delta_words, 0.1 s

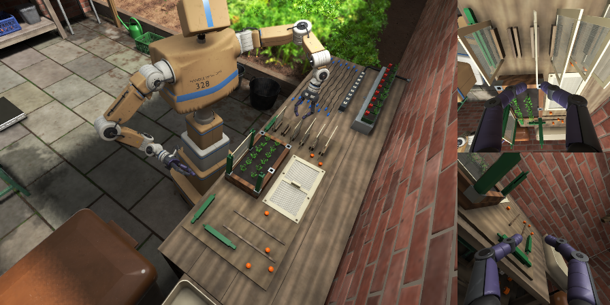R -143 928 587, 82 0 -57, -36 -78 -51, 38, tips 0 -28 146, 0 27 147. L 438 876 953, -20 94 -28, 81 0 -58, 23, tips 0 20 146, 0 -19 147. Base. Camera 1073, 3 79 61, 100 -4 0

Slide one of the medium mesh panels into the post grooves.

R right 0 open 1t500500500i500500500 L right 17 down 14 away 11 tipaway 0i500500499 B500500500
